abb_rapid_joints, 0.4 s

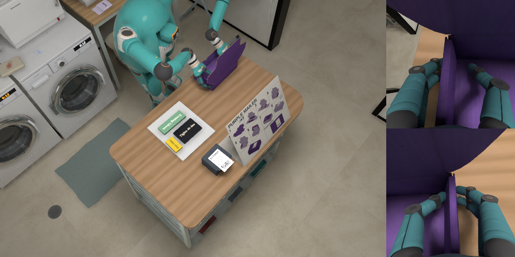R joints 98 46 -103 125 -143 83 39, 477 -108 923, 70 -10 -70, -23 -97 -9, 15, tips 0 -15 144, 12 16 145, -12 18 144. L joints 96 50 -102 116 -143 67 2, 527 118 908, 68 1 -74, -19 -96 -19, 33, tips 0 42 147, 12 -9 146, -12 -7 145. Torso joints 483. Base. Camera 1010 -1207 2575, -26 41 -87, 88 47 -4
T_ROB_R: MoveAbsJ [98.0,46.0,-102.6,124.8,-142.9,82.7,39.1], vmax, fine, tool0;
T_ROB_R: g_MoveTo 15.1;
T_ROB_R: Set_thumb [0.0,-15.2,144.1];
T_ROB_R: Set_index [11.5,16.2,145.0];
T_ROB_R: Set_middle [-11.5,17.7,144.3];
T_ROB_L: MoveAbsJ [96.1,49.8,-102.5,115.6,-142.8,67.5,1.7], vmax, fine, tool0;
T_ROB_L: g_MoveTo 32.9;
T_ROB_L: Set_thumb [0.0,42.3,146.6];
T_ROB_L: Set_index [11.5,-8.9,145.5];
T_ROB_L: Set_middle [-11.5,-6.6,144.6];
Set_torso [482.9];
Set_base [0.0,0.0,0.0];

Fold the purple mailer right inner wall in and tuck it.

T_ROB_R: MoveAbsJ [97.0,47.9,-102.9,125.7,-144.4,81.3,40.0], vmax, fine, tool0;
T_ROB_R: g_MoveTo 0.3;
T_ROB_R: Set_thumb [0.0,9.9,130.9];
T_ROB_R: Set_index [11.5,1.6,139.6];
T_ROB_R: Set_middle [-11.5,6.8,140.7];
T_ROB_L: MoveAbsJ [96.2,48.5,-103.4,114.7,-142.1,68.5,0.7], vmax, fine, tool0;
T_ROB_L: g_MoveTo 29.1;
T_ROB_L: Set_thumb [0.0,40.8,147.9];
T_ROB_L: Set_index [11.5,-7.1,144.8];
T_ROB_L: Set_middle [-11.5,-4.1,143.9];
Set_torso [481.6];
Set_base [0.0,0.1,0.0];
